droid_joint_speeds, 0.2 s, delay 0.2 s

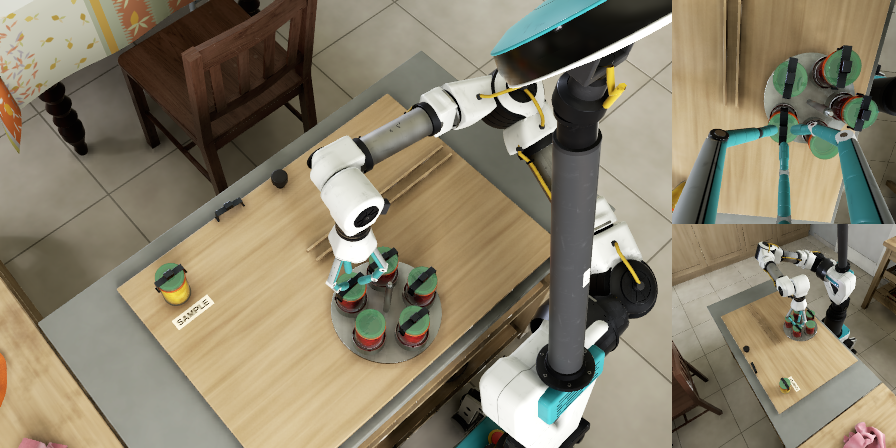R joints 131 14 -92 96 -66 92 105, 469 91 140, 0 0 -100, -92 40 0, 23, tips 0 -18 199, 15 9 199, -15 9 199. Torso joints 147. Base. Camera 33 515 1461, 36 -32 -88, -67 -75 0

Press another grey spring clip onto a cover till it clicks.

[0.00, 0.00, 0.00, 0.00, 0.00, 0.00, 0.00, 0.94, 0.000, 0.013, 0.000, -0.013, -0.010, 0.000, 0.012, -0.011, 0.000, 0.000, 0.000, 0.000, 0.00]
